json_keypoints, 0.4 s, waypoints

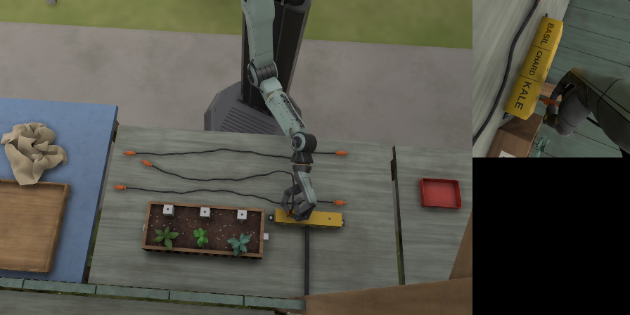R 586 396 92, 88 -26 -40, 29 96 0, 2, tips 23 41 127, 24 69 130, 8 54 76, -14 52 68. Base. Camera 925 370 1457, -31 -16 -94, -46 89 0
{"arm": {"points": [481.1, 428.0, 140.2, 583.4, 386.1, 92.1, 589.5, 406.7, 92.1], "thumb": [22.6, 40.9, 127.5], "index": [24.5, 68.7, 130.2], "middle": [8.1, 54.3, 75.8], "ring": [-14.0, 51.6, 67.7]}, "base": [0.0, 0.0, 0.000]}

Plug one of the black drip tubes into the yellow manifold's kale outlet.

{"arm": {"points": [480.6, 428.2, 143.5, 583.1, 387.0, 95.6, 588.8, 406.2, 95.6], "thumb": [24.8, 46.8, 125.5], "index": [26.2, 61.7, 127.3], "middle": [8.1, 54.3, 74.8], "ring": [-14.0, 51.6, 66.7]}, "base": [0.0, 0.0, 0.001]}
